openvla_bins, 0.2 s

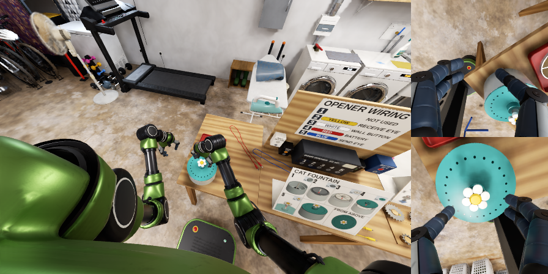R -18 138 800, 2 61 79, 88 36 -30, 79, tips 0 -49 145, 12 47 147, -12 48 147. L -216 85 853, 0 60 80, 85 -43 32, 49, tips 0 34 145, 12 -32 146, -12 -32 147. Base. Camera 896, 0 -60 -80

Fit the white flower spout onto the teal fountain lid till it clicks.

147 130 102 130 127 129 161 128 128 128 128 128 128 128 128 128 128 128 128 128 128 128 100 128 128 128 128 128 128 128 128 128 128 128 128
